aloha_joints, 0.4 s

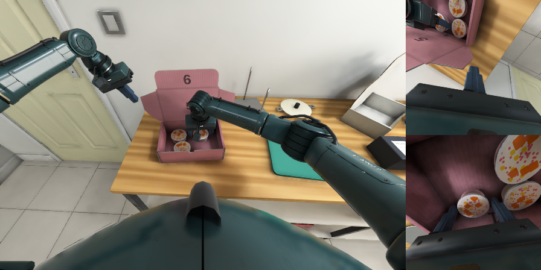R joints 65 5 -79 65 52 -79 55, 558 9 32, 25 0 -97, -8 100 -2, 78. L joints 80 46 -73 75 93 -80 33, 584 252 196, 17 -33 -93, -7 94 -35, 0. Torso joints 449. Base. Head 0 49. Camera 108 0 535, 66 0 -75, 0 -100 0
[1.397, 0.808, -1.268, 1.315, 1.630, -1.400, 0.575, 0.00, 1.137, 0.088, -1.377, 1.135, 0.901, -1.386, 0.959, 0.71, 0.449, 0.000, 0.000, 0.000, 0.000, 0.850]

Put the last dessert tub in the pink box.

[1.399, 0.808, -1.268, 1.315, 1.630, -1.402, 0.577, 0.00, 1.238, 0.206, -1.318, 1.342, 0.989, -1.539, 0.991, 0.71, 0.449, 0.000, 0.000, 0.000, 0.000, 0.850]
